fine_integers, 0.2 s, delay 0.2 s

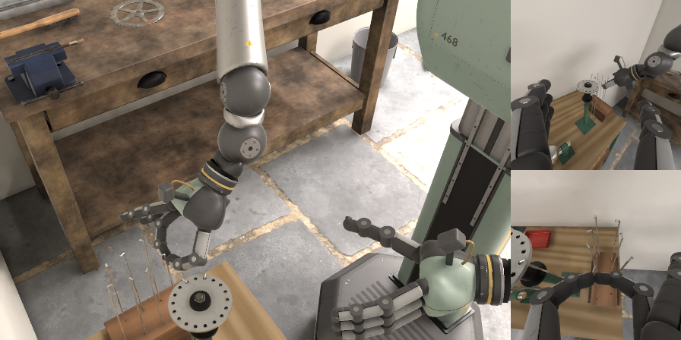R 711 -69 1049, 71 10 -69, 13 -99 -1, 0, tips 0 -11 129, 23 103 129, 0 5 131, -23 102 129. L 554 175 1193, 68 -70 -20, -71 -70 3, 126, tips 0 76 145, 23 -74 147, 0 -74 147, -23 -74 147. Base. Camera 867 410 1761, -40 -57 -72, -83 56 1
71074,-6931,104885,-28288,-1752,-12045,0,0,-1056,12948,2303,10273,12895,0,475,13122,-2303,10228,12940,55412,17531,119279,19492,-7901,15726,12610,0,7572,14487,2303,-7409,14653,0,-7409,14653,-2303,-7409,14653,0,0,0

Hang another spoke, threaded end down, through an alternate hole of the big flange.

71061,-6851,105300,-28290,-1752,-12048,0,0,-599,12662,2303,9673,13395,0,-373,12562,-2303,9728,13340,55411,17548,119274,19496,-7902,15721,12610,0,7575,14485,2303,-7410,14652,0,-7410,14652,-2303,-7410,14652,0,-1,3
